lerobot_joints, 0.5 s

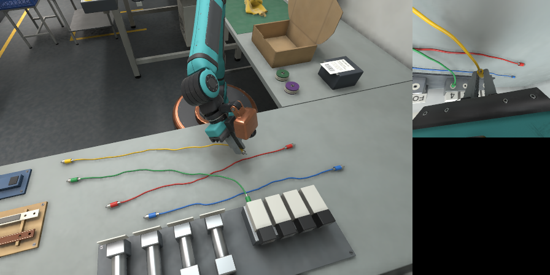R joints 2 -6 114 41 57 -79, 655 99 70, 33 54 -78, -85 53 0, 12. Camera 1035 35 625, -60 -6 -80, -7 100 -3
{"j1.pos": 2.3, "j2.pos": -5.9, "j3.pos": 114.4, "j4.pos": 40.9, "j5.pos": 57.3, "j6.pos": -79.0, "grip.pos": 11}

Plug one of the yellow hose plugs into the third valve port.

{"j1.pos": -6.0, "j2.pos": -4.3, "j3.pos": 113.0, "j4.pos": 28.5, "j5.pos": 38.4, "j6.pos": -44.9, "grip.pos": 0}
